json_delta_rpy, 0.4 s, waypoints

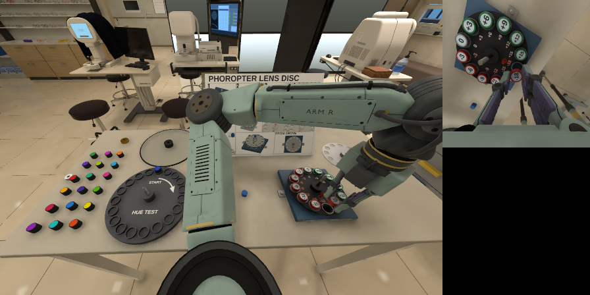R 409 -294 91, 0 0 -100, -88 -47 0, 22. Base. Camera 238 -2 433, 72 -2 -69, -3 -100 0

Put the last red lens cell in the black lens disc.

{"arm": {"position": {"x": -1.3, "y": -2.7, "z": -9.6}, "rotation": {"roll": 0.0, "pitch": 0.0, "yaw": -26.9}, "grip": 0.10}, "base": {"forward": 0.0, "left": 0.1, "turn_left": 0.0}}
